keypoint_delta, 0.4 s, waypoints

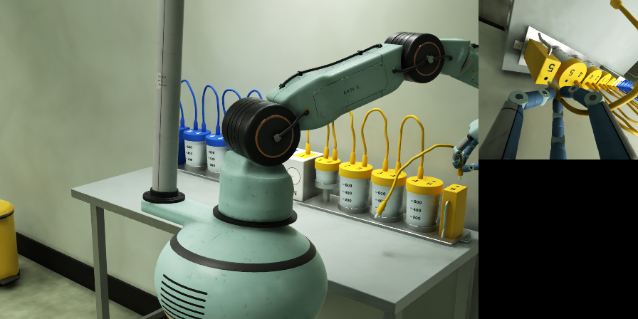R 573 470 1648, -37 83 41, -59 -56 59, 8, tips 0 -13 144, 11 5 146, -10 5 145. Base. Camera 676, 0 27 96, 100 0 0

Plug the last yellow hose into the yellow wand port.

R502500501504505495492494505t500520488i471484477m529484477 B500500500
